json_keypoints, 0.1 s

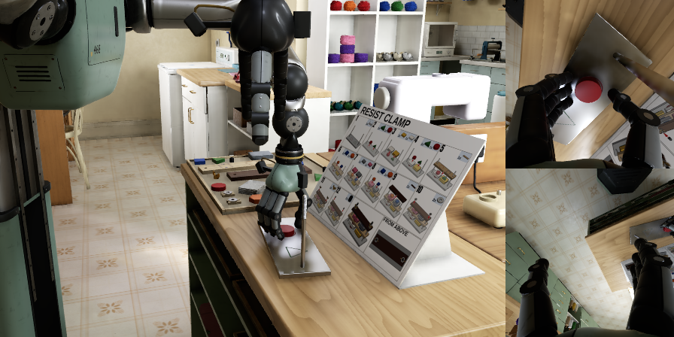R 455 -372 342, 0 0 -100, 0 100 0, 126, tips 0 -75 145, 23 74 147, 0 74 147, -23 74 147. L 500 18 30, -2 -1 -100, 76 65 -2, 54, tips 0 36 145, 23 -34 146, 0 -35 146, -23 -34 147. Base. Camera 471 -995 461, -4 96 -28, 100 5 0
{"right": {"points": [455.5, -371.6, 462.5, 455.2, -444.7, 342.5, 455.3, -298.6, 342.4], "thumb": [0.0, -75.3, 145.1], "index": [23.0, 73.7, 146.7], "middle": [0.0, 73.7, 146.7], "ring": [-23.0, 73.7, 146.7]}, "left": {"points": [502.0, 19.6, 150.3, 527.6, 42.0, 29.4, 471.6, -6.0, 31.2], "thumb": [0.0, 36.4, 144.7], "index": [23.0, -33.9, 146.1], "middle": [0.0, -35.1, 146.5], "ring": [-23.0, -34.1, 146.9]}, "base": [0.0, 0.0, 0.000]}

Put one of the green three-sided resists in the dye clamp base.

{"right": {"points": [455.5, -371.7, 462.4, 455.2, -444.8, 342.4, 455.3, -298.7, 342.4], "index": [23.0, 73.6, 146.8], "middle": [0.0, 73.6, 146.8], "ring": [-23.0, 73.6, 146.8]}, "left": {"points": [502.0, 19.6, 153.8, 527.0, 41.5, 33.0, 472.2, -5.5, 34.7], "thumb": [0.0, 34.7, 144.6], "index": [23.0, -32.4, 146.1], "middle": [0.0, -33.4, 146.4], "ring": [-23.0, -32.1, 146.4]}, "base": [0.1, -0.1, 0.000]}
